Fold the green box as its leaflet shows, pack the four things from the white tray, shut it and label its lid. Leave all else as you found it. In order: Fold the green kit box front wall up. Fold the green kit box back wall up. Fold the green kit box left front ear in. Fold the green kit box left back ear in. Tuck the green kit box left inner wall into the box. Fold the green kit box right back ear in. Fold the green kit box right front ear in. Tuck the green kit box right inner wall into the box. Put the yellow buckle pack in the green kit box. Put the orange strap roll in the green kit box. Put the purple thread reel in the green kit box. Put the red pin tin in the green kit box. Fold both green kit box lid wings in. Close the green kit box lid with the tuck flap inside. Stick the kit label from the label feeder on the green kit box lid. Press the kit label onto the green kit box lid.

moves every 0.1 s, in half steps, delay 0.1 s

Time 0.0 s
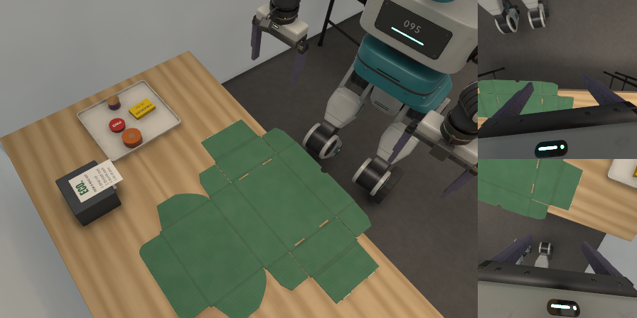C558 R531694444500600500427500568128e527639518 L611695361500600500573500432128e685639371

hold
R500496500 L500496500
R500486500e500486500 L500486500e500486500
R500474500e500472500 L500472500e500472500
R500462500e500462500 L500462500e500462500
R500452500e502458499 L500454500e498458501
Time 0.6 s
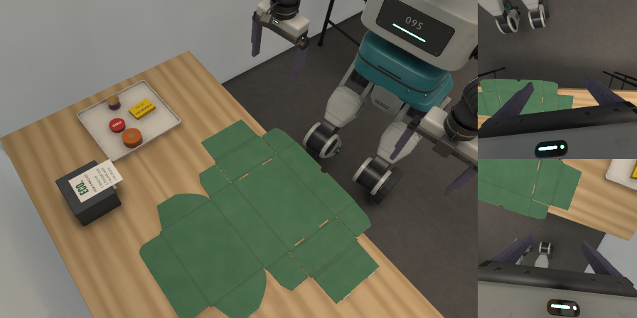C558 R531689445500600500427500568128e527634518 L611690361500600500573500432128e685634372

R500450500e502456499 L500452500e498456501
R500454500e500458500 L500454500e500458500
R500458500e500458500 L500458500e500458500
R500460500e500458500 L500460500e500460500
R500460500e500460500 L500460500e500460500
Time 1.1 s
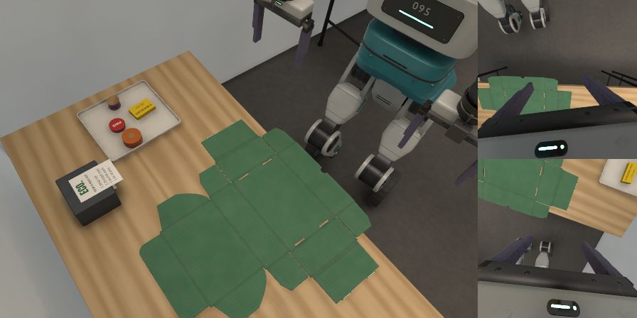C558 R531676445500600500427500568128e528623518 L611677361500600500573500432128e685622372

R500460500e500460500 L500460500e500460500
R500462500e500460500 L500460500e500460500
R500462500e500460500 L500462500e500460500
R500462500e500460500 L500462500e500460500
R500460500e500460500 L500460500e500460500
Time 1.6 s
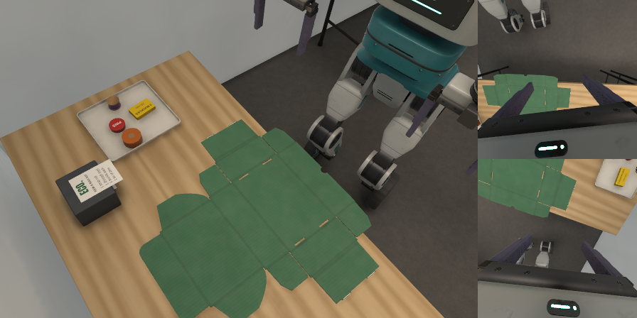C558 R531665444500600500427500568128e528612518 L611666361500600500573500432128e685611372

R500460500e500460500 L500460500e500460500
R500464500e498462501 L500464500e502462499
R500474500e497466502 L500474500e500466497
R500488500e498480501 L500488500e502480499
hold
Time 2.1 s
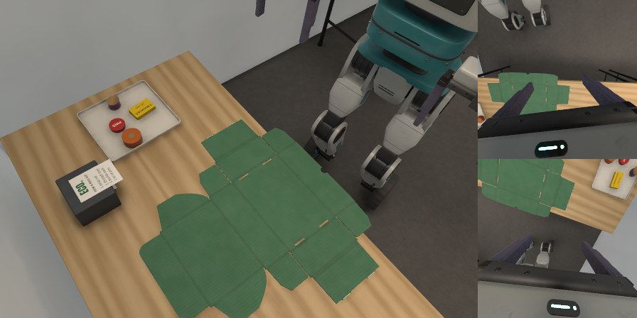C558 R531657445500600500427500568128e527602519 L611658361500600500573500432128e685602371

hold
hold
hold
hold
B506500493
B520500478
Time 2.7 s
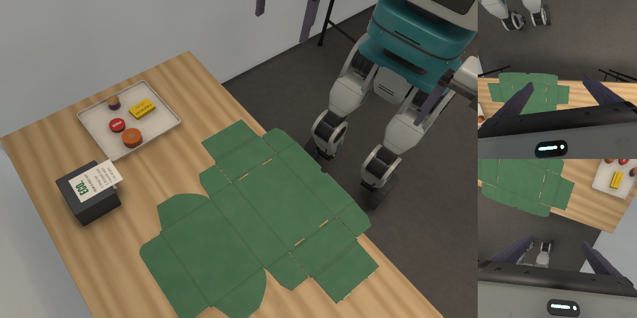C558 R531657445500600500427500569128e527603519 L610658361500600500573500431128e684602371

L496502498 B536499460
R493504498 L490504497 B546498448
B549497446
R500500503 B543498452
B530499467
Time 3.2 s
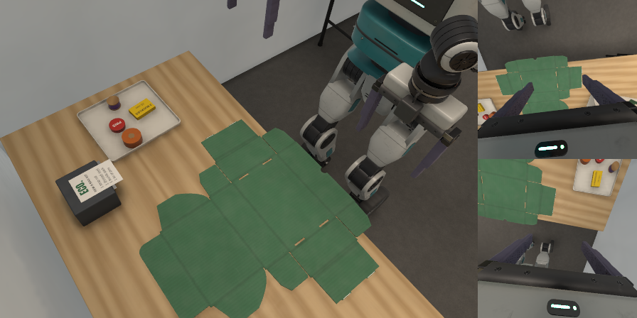C558 R507658451500600500440500580128e517603525 L570659354500600500560500420128e645602352

L504498499 B513500487
R506496501 L507498500 B509500509
B518500529
R500500493 L501500494 B533501546
B542502556
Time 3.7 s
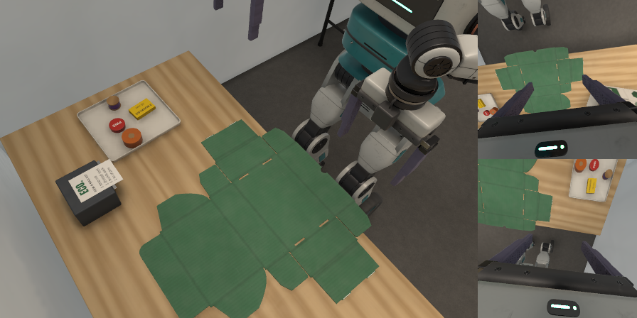C558 R500657439500600499436500577128e506603512 L569658345500600499564500423128e643602346

L499504496 B544502557
B538502549
B526501533
B511500514
R500498507 L499496506
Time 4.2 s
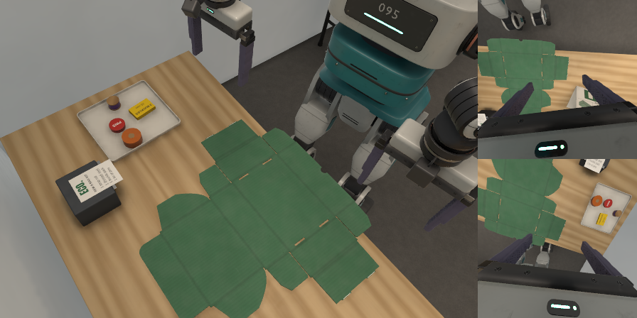C558 R494657408500600500426500567128e488603482 L576659326500600500575500433128e650602338

hold
hold
hold
hold
hold
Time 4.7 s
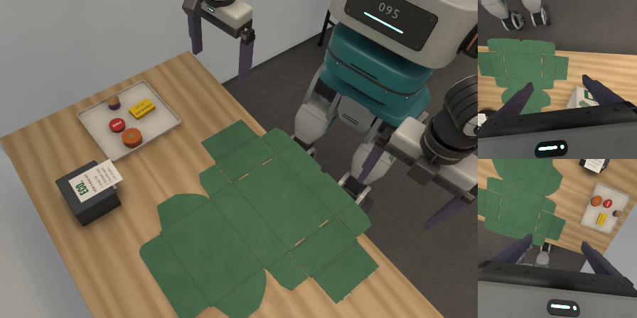C558 R494657409500600500426500567128e489603483 L576658327500600500574500433128e649602339

L482538536517492502494
L466578571535484503486
L463592591545480503500
L465582597550476502492e488552481
L474572598553470500500e492552483
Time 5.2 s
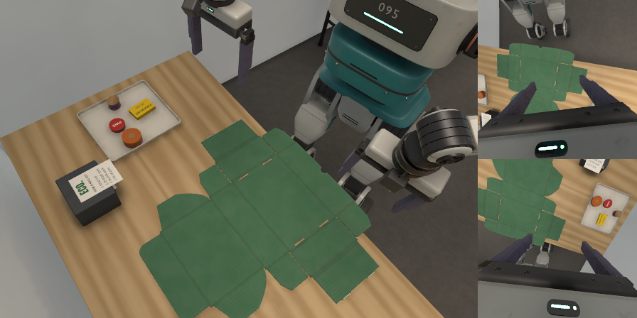C558 R494657409500600500426500567128e489603483 L568676345496595530583520448107e646612335

L478564597555468496493e498556484
L485552592552466493500
L490542583550466490493
L494532572550466487500
L497526565551466484493
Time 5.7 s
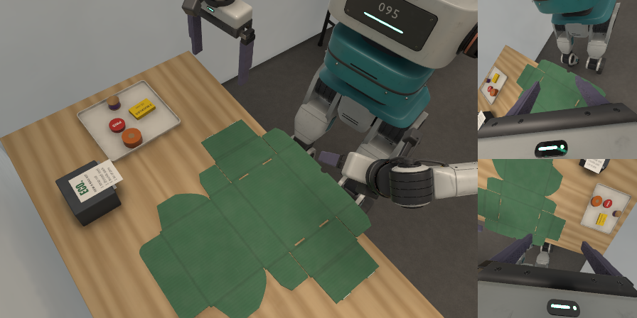C558 R494657409500600500426500567128e489603483 L564689368487572568595528489093e647627331

L500520556549464482500
L503514548548466481494e526544498
L506512538546466478500e527536499
L506512531546466475493
L510510523546468475500
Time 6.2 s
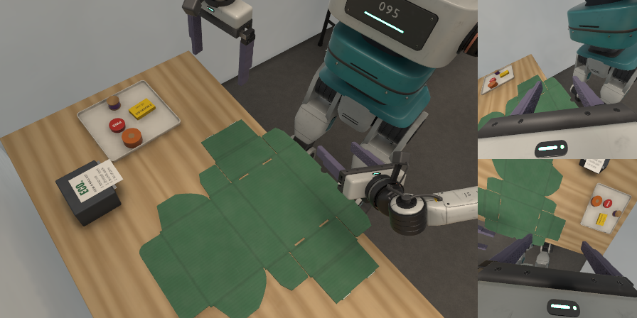C558 R494658409500600500426500567128e489603483 L565694380472540587596504529073e654639331

L512508516545468473494
L514510509544468472500
L515510504544470469493
L520512497544470469500e538522511
L522516493544470469494e542518513
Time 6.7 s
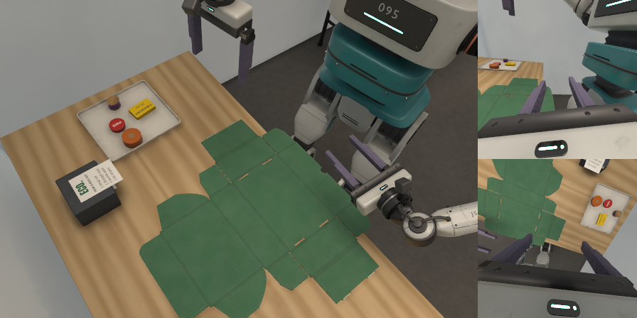C558 R494657409500600500426500567128e489603483 L569696382453513587579462549060e665648333

L526518488543472467500e544518515
L529520485543472467493e544512515
L532520483543472467500
L535522481543474465493
L540524477543474465500
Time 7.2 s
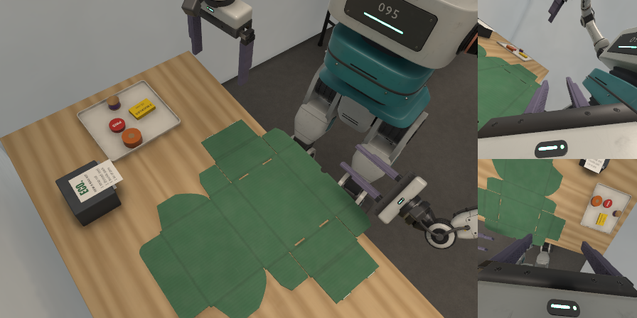C558 R494657409500600500426500567128e489603483 L578702378432498573547422542040e677651338

L545526476543474465493
L547528477543474465500
L550528477543476465493
L556528478543476465500
L554526479540478467500
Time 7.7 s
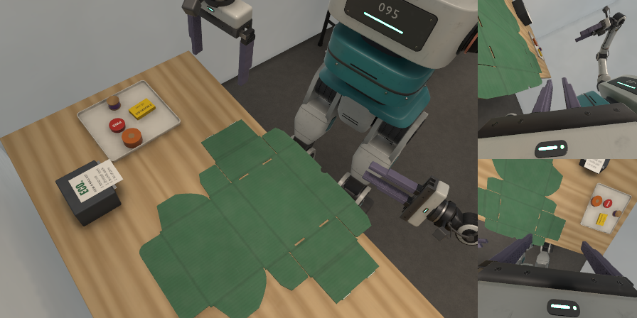C558 R494657409500600500426500567128e489603483 L591709372415498553510401511026e690649345

L533516487524486479500
L510506497510496493500
L500500500502500499500
L499500498
hold
